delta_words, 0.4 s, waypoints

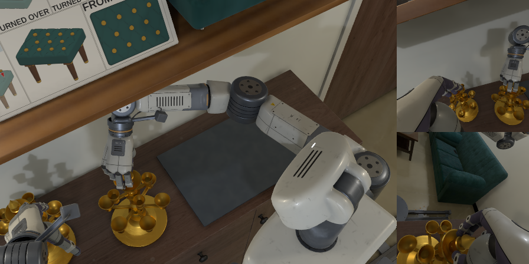R -178 1052 574, 0 100 0, -10 0 -99, 25, tips 15 26 124, 24 66 125, 6 66 126, -10 40 66, -22 39 59. L -268 830 335, 25 94 23, 68 0 -73, 96, tips 15 12 123, 21 -106 124, 4 -106 125, -13 -107 122, -28 -104 102. Base. Camera 1351, 1 83 56, 100 -1 0

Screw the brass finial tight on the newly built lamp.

R up 1 ccw 7 close 18t501515497i499492498m500491497r500500498l501500498 L left 1 tipaway 0 B500500500
